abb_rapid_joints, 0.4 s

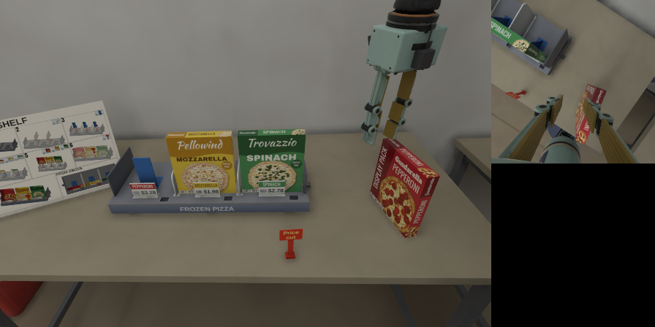R joints 69 15 128 2 36 -8, 229 -500 268, 3 -1 -100, -89 -45 -2, 56. Torso joints 130. Base. Camera 494 153 625, 10 -82 -57, -100 -8 -6
MoveAbsJ [69.1,15.0,127.9,2.3,36.0,-7.9], vmax, fine, tool0;
g_MoveTo 55.7;
Set_torso [129.9];
Set_base [0.0,0.0,0.0];

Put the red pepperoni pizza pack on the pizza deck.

MoveAbsJ [75.2,14.2,132.0,-0.3,33.4,1.3], vmax, fine, tool0;
Set_base [-0.2,0.0,0.0];
